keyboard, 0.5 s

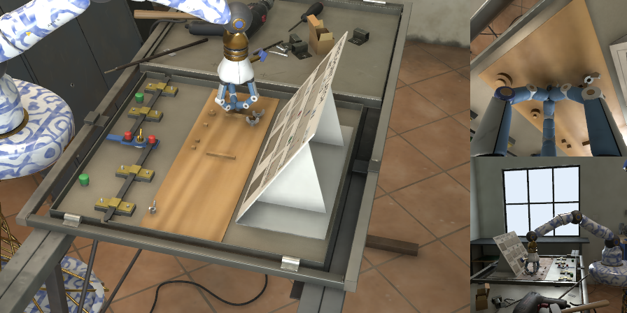R 13 1103 1654, 0 100 0, 21 0 -98, 3, tips 0 -9 132, 8 5 132, -8 5 132. Base. Camera 2024, 1 61 80, 100 -1 0

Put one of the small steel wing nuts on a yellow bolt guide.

> d5 f2 w15 x3 thumb 0 -1 1 index 1 0 0 middle -2 1 1
